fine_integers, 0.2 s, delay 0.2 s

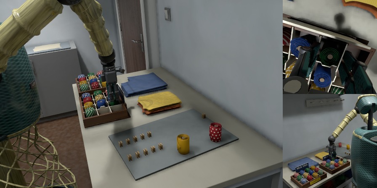R 551 123 94, 0 0 -100, 28 -96 0, 54. Base. Camera 721 -1089 630, -1 91 -41, 100 -3 -9
55069,12303,9411,31097,4372,-9,5440,0,0,0

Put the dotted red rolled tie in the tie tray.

59440,8727,17175,31092,4363,-8,5439,21,1,-2
